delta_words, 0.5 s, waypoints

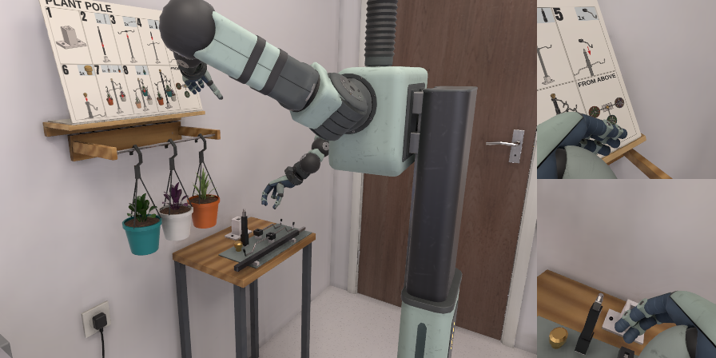R 1 441 1304, -36 89 -29, -67 -3 74, 38, tips 13 14 104, 20 65 105, 5 64 105, -8 34 56. L -161 45 1098, 39 72 58, 63 24 -73, 81, tips 13 10 103, 18 -89 104, 3 -89 105, -11 -90 102. Base. Camera 1333, 0 26 97, 100 1 0

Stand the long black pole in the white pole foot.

R right 21 down 102 near 29 tipaway 6 ccw 12 tipright 8 open 1t500499500i500500500m500500500r500500500 L right 0 B500500500
